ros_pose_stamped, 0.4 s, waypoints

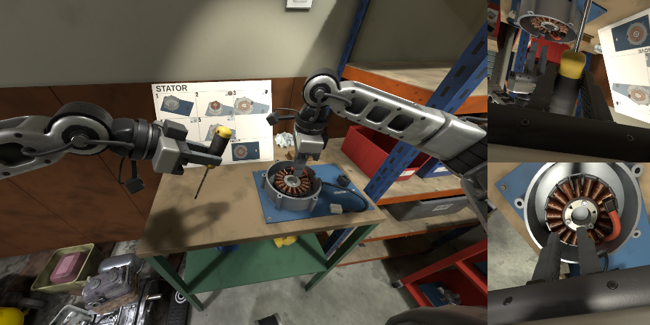R 407 -246 119, 0 0 -100, 92 -39 0, 20. L 421 -24 194, 21 -81 -55, 97 25 0, 30. Base. Head -14 40. Camera 122 -21 420, 74 -19 -65, -25 -97 0
right_pose: {position: {x: 0.4073, y: -0.2462, z: 0.1188}, orientation: {x: 0.832, y: 0.554, z: 0.000, w: 0.000}}
right_gripper: {position: 0.0200}
left_pose: {position: {x: 0.4208, y: -0.0241, z: 0.1942}, orientation: {x: 0.540, y: 0.694, z: -0.290, w: 0.376}}
left_gripper: {position: 0.0301}
base: {forward: 0.0000, left: 0.0000, turn_left: 0.000}
head: {pan: -0.250, tilt: 0.701}

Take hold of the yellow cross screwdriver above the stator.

right_pose: {position: {x: 0.4071, y: -0.2467, z: 0.1178}, orientation: {x: 0.832, y: 0.554, z: 0.000, w: 0.000}}
left_pose: {position: {x: 0.4207, y: -0.0237, z: 0.1944}, orientation: {x: 0.540, y: 0.694, z: -0.290, w: 0.376}}
left_gripper: {position: 0.0203}
base: {forward: 0.0000, left: 0.0000, turn_left: -0.052}
